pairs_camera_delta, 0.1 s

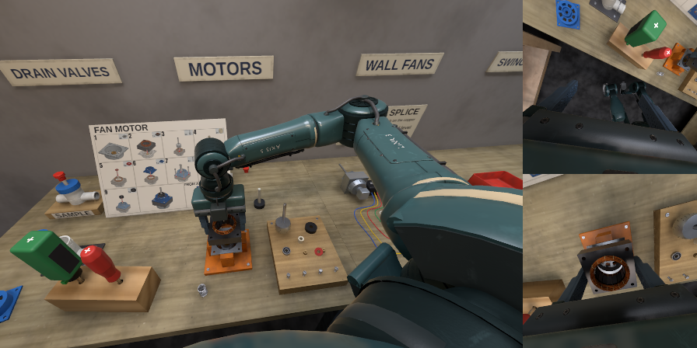R -92 135 496, 1 79 61, 99 -8 9, 78. L -413 168 178, 9 63 77, 93 -33 16, 110. Base. Head -35 38. Camera 518, 0 -79 -62

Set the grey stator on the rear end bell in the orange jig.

R: position x=+0 y=-2 z=-2 rotation rx=+0.2 ry=-0.1 rz=-0.2 grip=-12 | L: position x=+0 y=+0 z=+0 | head pan=+0.1 tilt=+0.0
